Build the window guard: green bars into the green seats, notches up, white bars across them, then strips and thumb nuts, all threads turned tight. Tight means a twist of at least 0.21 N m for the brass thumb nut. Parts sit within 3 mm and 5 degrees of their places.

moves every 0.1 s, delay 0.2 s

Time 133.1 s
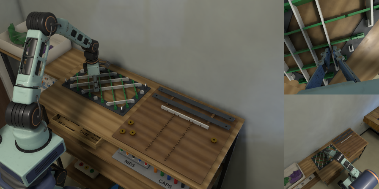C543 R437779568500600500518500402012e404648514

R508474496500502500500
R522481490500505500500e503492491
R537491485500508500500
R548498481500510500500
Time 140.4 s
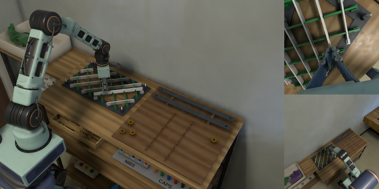C543 R451773555498600499518500402004e411643506

R500504500500500500500
R501504500500500501500
R501503500
R501502500500500501500
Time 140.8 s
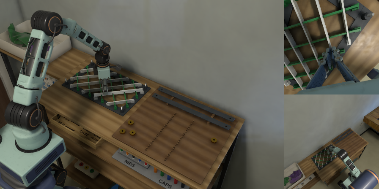C543 R452775555497600499518500402004e412644507

R500502500
R500504500
R500504500501500498500
R500504500501500497500
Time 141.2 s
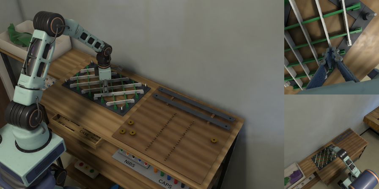C543 R452776555496600499518500402004e413645508

R500504500501500497500
R500505500500500497500
R500504500500500498500
R500502500
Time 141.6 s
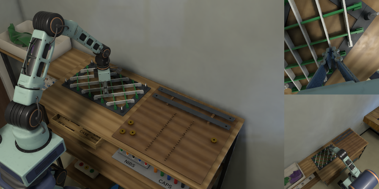C543 R452779555500600500518500402004e412645509

hold
hold
R500500500
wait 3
R500500500500500500510
R500500500500500500506
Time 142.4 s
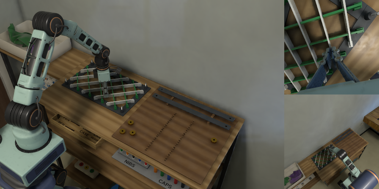C543 R452779555500600500518500402004e412645509

hold
hold
R500499500
R500495500
